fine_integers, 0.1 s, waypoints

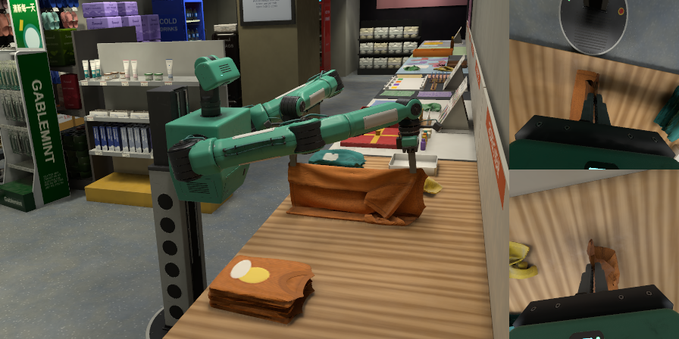R 765 53 184, 13 -1 -99, 0 -100 1, 5. L 345 58 183, -1 1 -100, 0 100 1, 4. Base. Camera 844 -1680 727, -34 89 -30, 94 34 -5
76506,5297,18367,31298,-3,1987,457,34515,5776,18306,-28,-31341,-156,435,0,0,0

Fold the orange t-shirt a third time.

76385,5039,18369,31317,-109,1934,636,34515,5774,18308,-76,-31394,-84,614,4,10,-1
